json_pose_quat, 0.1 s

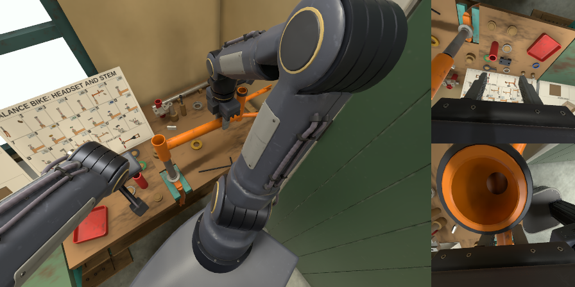R 269 -412 980, 0 0 -100, -95 30 0, 28. L 339 -72 1022, 42 -7 -90, 16 99 0, 59. Base. Camera 15 -57 1512, 34 -43 -84, -78 -62 0
{"right": {"position": [0.269, -0.412, 0.980], "rotation": [0.001, 0.593, -0.805, 0.001], "gripper": 0.028}, "left": {"position": [0.339, -0.072, 1.022], "rotation": [0.217, 0.080, 0.973, -0.018], "gripper": 0.059}, "base": [0.000, 0.000, 0.000]}

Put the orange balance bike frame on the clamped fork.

{"right": {"position": [0.269, -0.411, 0.977], "rotation": [0.001, 0.593, -0.805, 0.000], "gripper": 0.016}}
